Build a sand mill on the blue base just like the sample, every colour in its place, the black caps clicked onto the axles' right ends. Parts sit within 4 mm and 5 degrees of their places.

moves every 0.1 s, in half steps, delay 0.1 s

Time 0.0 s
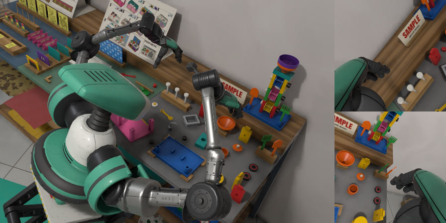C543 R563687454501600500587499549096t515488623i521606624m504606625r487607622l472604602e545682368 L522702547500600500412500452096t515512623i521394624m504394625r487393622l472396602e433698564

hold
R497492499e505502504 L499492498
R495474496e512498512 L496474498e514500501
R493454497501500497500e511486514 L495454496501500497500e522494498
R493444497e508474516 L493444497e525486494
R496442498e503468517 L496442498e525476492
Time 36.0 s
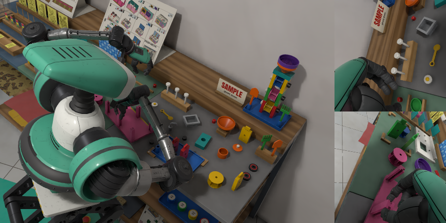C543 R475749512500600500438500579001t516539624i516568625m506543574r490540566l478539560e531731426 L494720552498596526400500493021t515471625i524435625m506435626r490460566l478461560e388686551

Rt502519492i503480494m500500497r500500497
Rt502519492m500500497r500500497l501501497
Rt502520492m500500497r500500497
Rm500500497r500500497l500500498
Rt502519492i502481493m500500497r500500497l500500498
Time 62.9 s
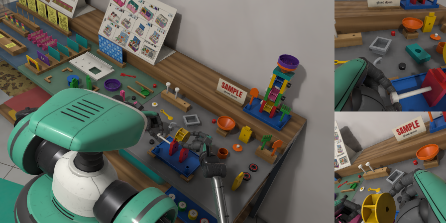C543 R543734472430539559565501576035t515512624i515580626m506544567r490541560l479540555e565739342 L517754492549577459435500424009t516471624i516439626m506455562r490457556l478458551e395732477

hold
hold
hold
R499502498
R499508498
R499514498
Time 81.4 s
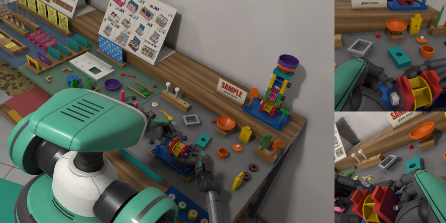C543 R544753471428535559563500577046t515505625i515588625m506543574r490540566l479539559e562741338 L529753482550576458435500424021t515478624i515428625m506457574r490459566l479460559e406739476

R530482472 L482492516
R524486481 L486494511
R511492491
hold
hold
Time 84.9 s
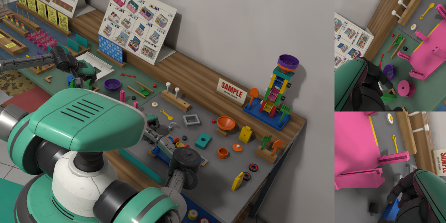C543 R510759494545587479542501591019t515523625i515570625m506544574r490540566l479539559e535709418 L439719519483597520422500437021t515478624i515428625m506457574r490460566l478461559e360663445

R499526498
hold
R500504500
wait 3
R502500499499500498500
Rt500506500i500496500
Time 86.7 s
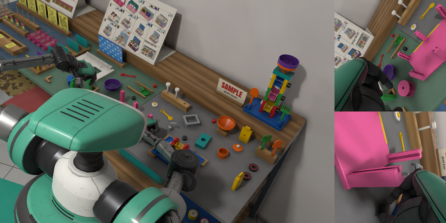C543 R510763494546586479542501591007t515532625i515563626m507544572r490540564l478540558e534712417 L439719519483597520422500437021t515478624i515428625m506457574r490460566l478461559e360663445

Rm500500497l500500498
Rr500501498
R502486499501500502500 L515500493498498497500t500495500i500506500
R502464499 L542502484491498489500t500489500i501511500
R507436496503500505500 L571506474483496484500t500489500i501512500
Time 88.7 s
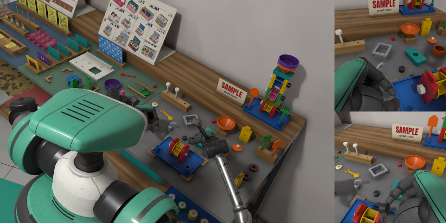C543 R550731465448575541559496580006t515533625i516563626m507544569r490541561l478540555e577718344 L514746488548578459435501424000t515463624i516443626m506457574r490460566l478461559e391724480

R516604488521506534500e480522456 L534536479492498491500
R505586497516506523500 L514518492
R498558501508504514500
R498526501
hold
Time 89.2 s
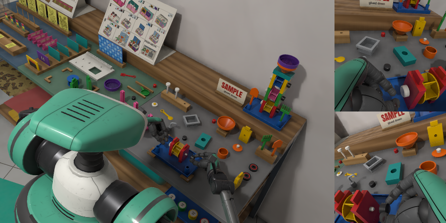C543 R554753463434550555564500577006t515532625i516563626m507544569r490541561l478540555e572724333 L523753483554571455436500423000t515463624i516443626m506457574r490460566l478461559e397733478

L500498500
hold
R494498501 L502500496499500498500
R489496504498502497500 L508500490
R485494509497504495500 L512498486498502497500
R485494509498504497500 L512498486
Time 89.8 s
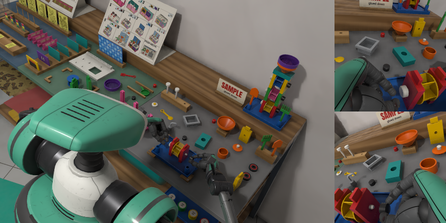C543 R552753464435551555565500576006t515532625i516563626m507544569r490541561l478540555e571726333 L524753482555570455436500423000t515463624i516443626m506457574r490460566l478461559e398734478

R486496508499504498500 L510500489
R489498509
R491500508
R491500508
R491498505
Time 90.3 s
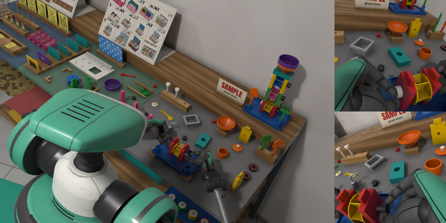C543 R549753466436552557566500575006t515532625i516563626m507544569r490541561l478540555e570728335 L526753481555569454436500424000t515463624i516443626m506457574r490460566l478461559e399735477

hold
R498500501
hold
hold
hold
Rt501503499i500496499
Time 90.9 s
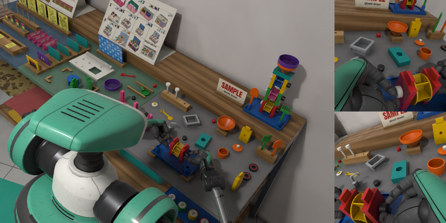C543 R548753467436552557566500575006t515532625i516563626m507544569r490541561l478540555e570729336 L526753481555569454436500424000t515463624i516443626m506457574r490460566l478461559e399735477

Rt500501500i500499500
Rt500499500i500501500
Rt500499500i500501500
Rt500498500i500502500
Rt500498500i500503500
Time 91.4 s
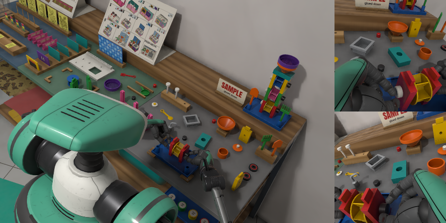C543 R548753467436552557566500575008t515531625i516564626m507544569r490541561l478540555e570729336 L526753481555569454436500424000t515463624i516443626m506457574r490460566l478461559e399735477

Rt500494500i500504500m500500501r500500501l500500501
Rt500496500i500502500m500500502r500500502l500500502
hold
Rm500500502r500500502l500500502
Rt500500499m500500502r500500502
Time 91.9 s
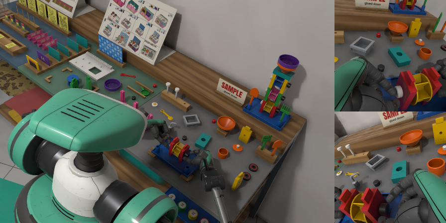C543 R548753467436552557566500575015t515526625i516568626m507543571r490541564l478539558e570729336 L526753481555569454436500424000t515463624i516443626m506457574r490460566l478461559e399735477

Rm500500502l500500502
Ri499499500m499500502r500500502l501500501
Rm499500502l501500501
R501498497r500499501
R510498489m500500501
R516500481
R508500474503496501500
R491500473507494503500
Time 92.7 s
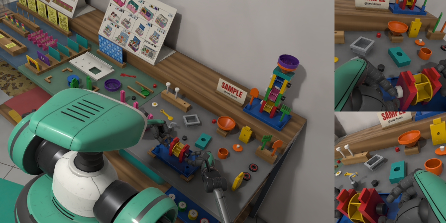C543 R550753465436553557566500575014t515526624i515567626m506543574r491540566l479539559e570728334 L526753481555569454436500424000t515463624i516443626m506457574r490460566l478461559e399735477

R483498480
R481500493504498502500 L502500499
R487500501 L505500497
R489500504 L506500494
R488498507500498500500 L508498490
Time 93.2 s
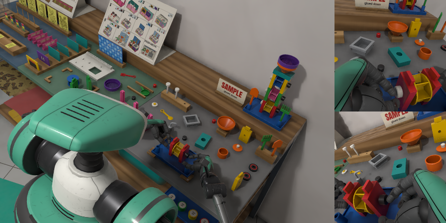C543 R547753461434549557564498576014t515526624i515567626m506543574r491540566l479539559e570726330 L526753481555569454436500423000t515463624i516443626m506457574r490460566l478461559e400735477

R485498509 L512498488
R483498510 L514498485
R481498511i501501500 L515500482
hold
Ri501502500
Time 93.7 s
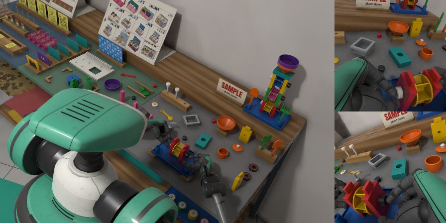C543 R547753462435550557565498576013t515526624i515566625m506543574r491540566l479539559e570727331 L527753481555571455437500423000t515463624i516445625m506457574r490460566l478461559e401735477

R484498505 L508500486
R488498500i501503501 L501500490i500497501
R495498496 L497500495
R503498493 L494500501
Ri500501501 L495498503i500499500
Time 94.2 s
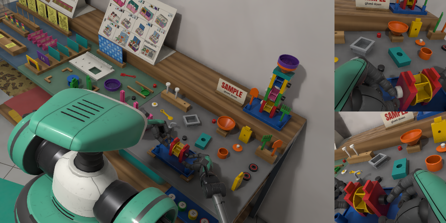C543 R547753461434550557564498576015t515526624i515568625m506543574r491540566l479539559e570726330 L526753480555570454436500423000t515463624i516443626m506457574r490460566l478461559e400735477

Ri499499500
R500500500 Li500501500
Li500501500
R502498496i500499500 L497498502
R515488486499500498500 L487492510
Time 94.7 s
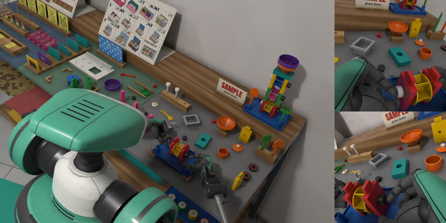C543 R548753461434549556564498577015t515526624i515568625m506543574r491540566l479539559e571725330 L525753481555569454436500424000t515463624i516443626m506457574r490460566l478461559e399734477

R530478472497498495500e514450477 L476482519
R541464456492494484500 L475460520
R550454444485490472500 L480440517
R552448436478486460500 L494424506
R552444431474484453500 L506420494
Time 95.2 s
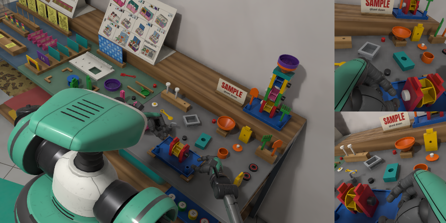C543 R556747452438560551561496579014t515526624i515568626m506543574r491540566l479539559e573712323 L521746485555569454436500423000t515463624i516443626m506457574r490460566l478461559e395729479

R548444429473482448500 L511432491
R545444428472482447500 L508450493
R542448430470482446500 L502474496
R539450432470482446500 L502490499
R536452432470482446500
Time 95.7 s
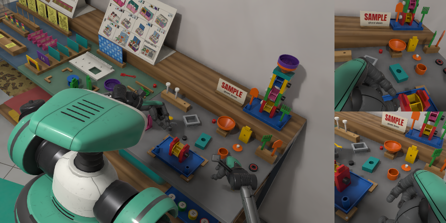C543 R569734433467591526546491588014t515526624i515568626m506543574r491540566l479539559e571696314 L522731483555570454436500424000t515463624i516443626m506457574r490460566l478461559e399727482

R538452431471482448500 L500500500
R538452431471482448500
R539454432472484449500
R532462441477488458500
R524472455482490471500
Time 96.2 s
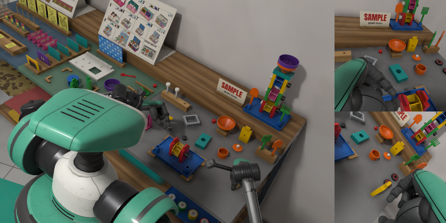C543 R581723414511599501530496595014t515526624i515568626m506543574r491540566l479539559e566688307 L522731483555570454435500424000t515463624i516443626m506457574r490460566l478461559e399727482

R515484475490494483500
hold
hold
hold
hold
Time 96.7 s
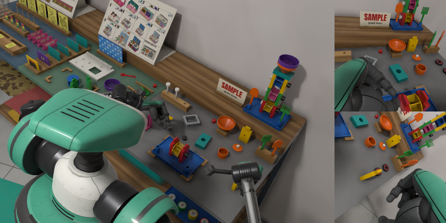C543 R584719408525597494525500597014t515526624i515568626m506543574r491540566l479539559e564685304 L522731483555570454435500424000t515463624i516443626m506457574r490460566l478461559e399727482

hold
B500504500
B499515500
B498529499
B498541498
B497547498
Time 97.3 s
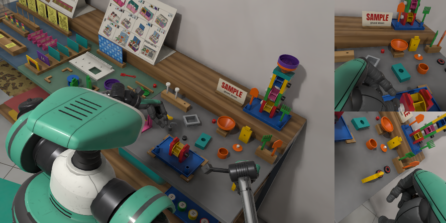C543 R581720411525597494525500597014t515526624i515568626m506543574r491540566l479539559e559685307 L519731486555570454435500424000t515463624i516443626m506457574r490460566l478461559e395727486

B497545499
B498536499
B499522499
hold
hold
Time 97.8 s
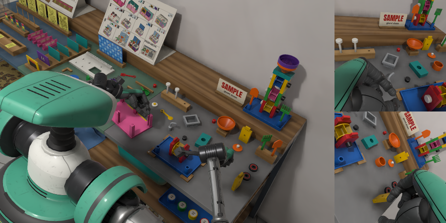C543 R563719423526596493526500597014t515526624i515568626m506543574r491540566l479539559e543685319 L502731499555569453435500424000t515463624i516443626m506457574r490460566l478461559e379727498

hold
hold
hold
R498498501
hold
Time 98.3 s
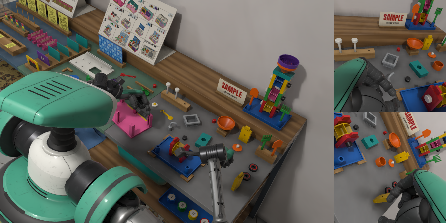C543 R564719423525597493526500597014t515526624i515568626m506543574r491540566l479539559e543685319 L502731498555570453435500424000t515463624i516443626m506457574r490460566l478461559e379727498

hold
hold
hold
hold
Lt500504501i500494501m500500503
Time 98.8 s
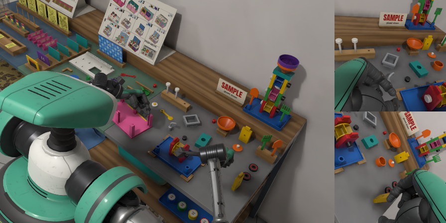C543 R564719423525597493526500597014t515526624i515568626m506543574r491540566l479539559e543685319 L502731498555570453435500424000t515463624i516443626m506457574r490460566l478461559e379727498

Lt499518503i501478503m499498518
Lt500531502i503470502m498478540
Lt500539499i506463498m500453545
Lt501531496m501442528
Lt500518496i505484496
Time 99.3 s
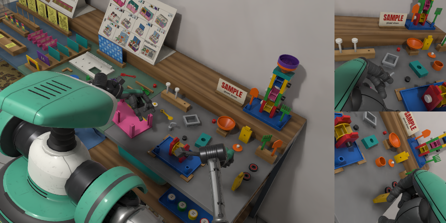C543 R564719423525597493526500597014t515526624i515568626m506543574r491540566l479539559e543685319 L502731498555570453435500424057t515494627i519410628m505435617r490460566l478461559e379727498

Lm501481499
hold
hold
Li500497499
L490500511503502501500t500490501i500504500m500507500
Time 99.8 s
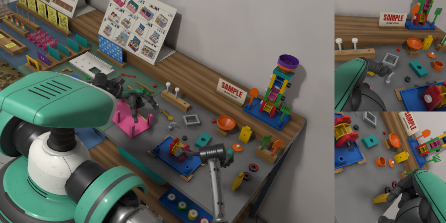C543 R564719423525597493526500597014t515526624i515568626m506543574r491540566l479539559e543685319 L502731498555570453435500424096t515512623i524397625m506393625r490460566l478461559e379727498

L471500529506504506500t500484501i500510500m500512500
L449500552510506508500t500485501i500509500m500513501
L434498568513508511500t500488500i500506498m500513500
L427496577517510513500t500487500i500507499m500512500
L425494580518512515500t500486500i500511500m500512500
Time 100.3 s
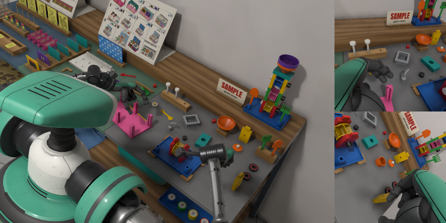C543 R564719423525597493526500597014t515526624i515568626m506543574r491540566l479539559e543685319 L491731509548576457431502427067t515492624i524409625m506411625r490460566l478461559e372721498

L424494579518512515500t500488500i500513500m500512500
L424494579518512515500t500491500i500512500m500512500
L425494578518512515500t500493500i500512500m500511500
L425496578518512515500t500498500i500505500m500505500
L425498578519512516500t500498500i500505500m500503500
